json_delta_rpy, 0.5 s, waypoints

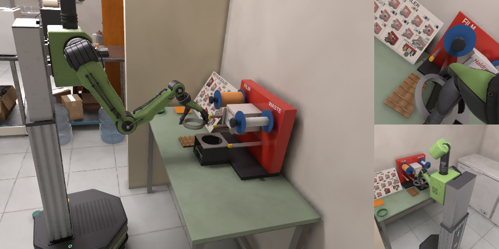R 583 -192 156, 2 -1 -100, 99 -11 2, 96, tips 15 -22 118, 21 112 121, 4 112 123, -12 109 120. Base. Camera -35 -1316 775, 41 80 -44, 90 -42 8

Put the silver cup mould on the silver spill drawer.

{"arm": {"position": {"x": 0.0, "y": 0.5, "z": -0.1}, "rotation": {"roll": 0.1, "pitch": -0.1, "yaw": 0.2}, "thumb": {"thumb_x": -1.7, "thumb_y": 13.5, "thumb_z": 4.2}, "index": {"index_x": -0.2, "index_y": -13.9, "index_z": 4.2}, "middle": {"middle_x": 0.7, "middle_y": -9.3, "middle_z": 2.1}, "ring": {"ring_x": 1.1, "ring_y": -3.9, "ring_z": 1.0}}, "base": {"forward": 0.0, "left": 0.0, "turn_left": -8.9}}
